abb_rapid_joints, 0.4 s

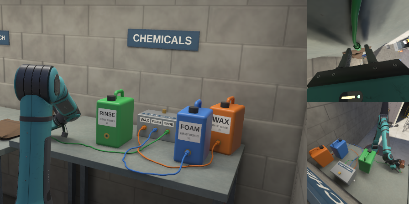R joints -45 4 113 61 51 -97, 439 587 26, -21 75 -63, -96 -27 0, 40. Camera -329 -780 520, 76 62 -20, 64 -77 6
MoveAbsJ [-44.6,3.9,113.4,60.8,51.3,-96.7], vmax, fine, tool0;
g_MoveTo 40.0;

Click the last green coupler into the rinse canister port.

MoveAbsJ [-44.8,4.4,113.9,61.6,50.7,-97.6], vmax, fine, tool0;
